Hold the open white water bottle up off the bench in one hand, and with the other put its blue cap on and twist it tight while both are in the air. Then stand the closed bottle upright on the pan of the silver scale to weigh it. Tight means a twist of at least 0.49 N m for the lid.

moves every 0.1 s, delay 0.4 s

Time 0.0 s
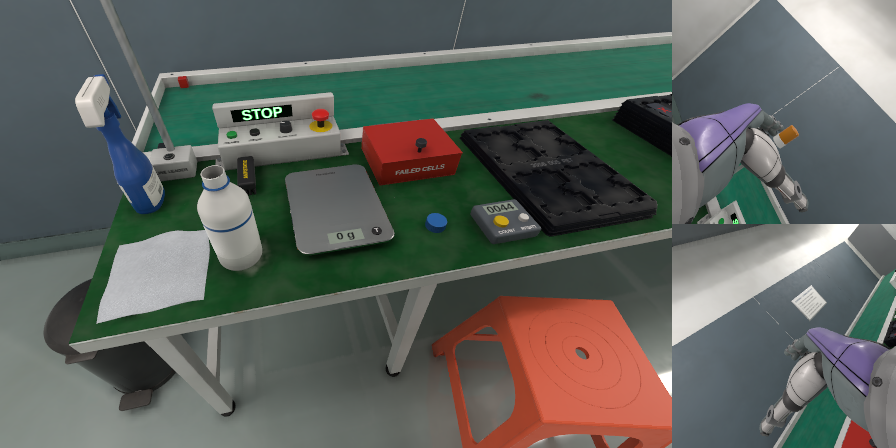C546 R525478342442508581578479559096t515488623i521606624m504606625r487607622e593524297 L435480341539500592592502461096t515512623i521394624m504394625r487393622e397540269

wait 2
Ri501500500r500489501
Ri502500500m501500500r500458494
Rm502500500r502436467
Rm502500500r503448447
Ri501500500r502476456
Rr501496478
Rr500499493
Ri500498501r500500495 Lr500501500
R501506500499498498500t500506501i500491501m500494500 L501505499499501500500t500496501i500502501m500501500r500503500
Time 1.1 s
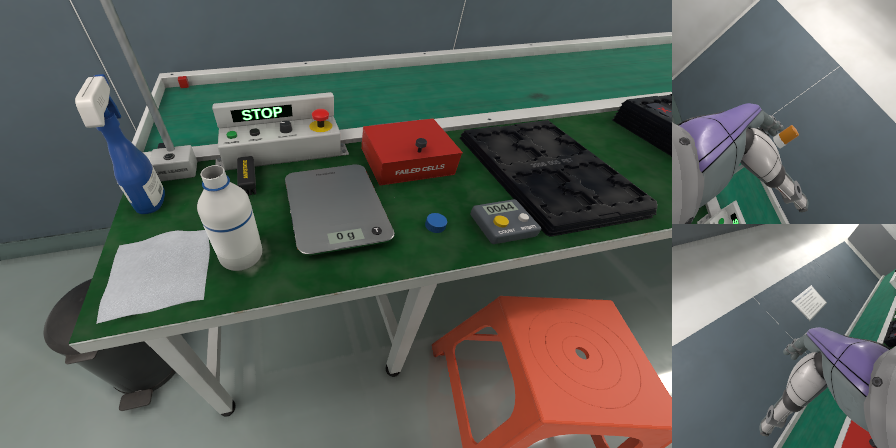C546 R525478342442508581578479559096t515488623i523606624m506606625r490540582e593524297 L435480341539500592592502461096t515512623i521394624m504394625r487393622e397540269

R503515501498496494500t500511501i500486501m500488500 L501513497498502501500t500485504i500508503m500505501
R506524502497493490500t500512501i500488500m500488500 L502522496497503502500t500493502i500505502m500504500r500501500
R508532504496491486500t500513500i500490499m500488500 L503530495497504503500t500502499i500499500m500501500
R508536504495490485500t500513500i500489500m500488500e534509466 L503533494496504503500i500496499e490517482
R508538504495489484500t500513500i500490500m500488500 L503534494496504503500e489516480
